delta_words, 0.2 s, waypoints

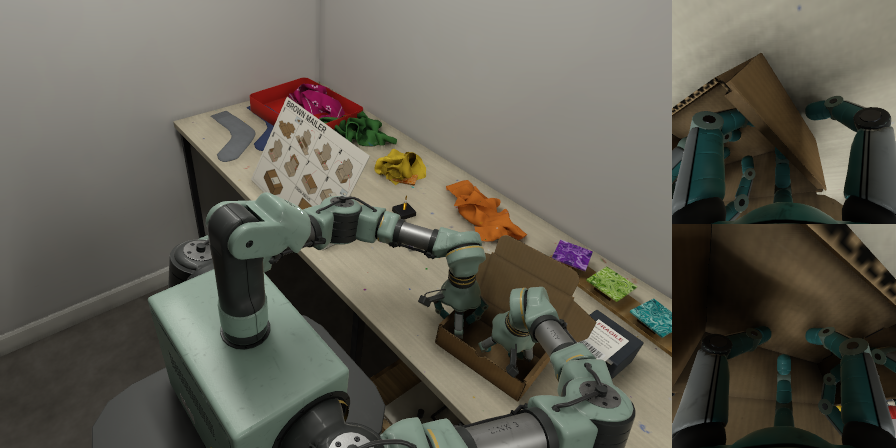R 419 962 741, 8 94 34, -73 -18 66, 41, tips 0 -25 146, 25 23 148, -23 13 146. L 326 961 802, 13 99 -3, -71 11 69, 39, tips 0 34 135, 18 -15 135, -21 -14 133. Base. Camera 984, 2 63 77, 100 -3 0

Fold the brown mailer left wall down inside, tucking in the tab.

R right 1 down 11 near 3 tipaway 0 open 11t500487504i506499501m500500500 L left 2 up 1 away 5 tipaway 0 close 15t500499500i495508497m500503499 B500500500
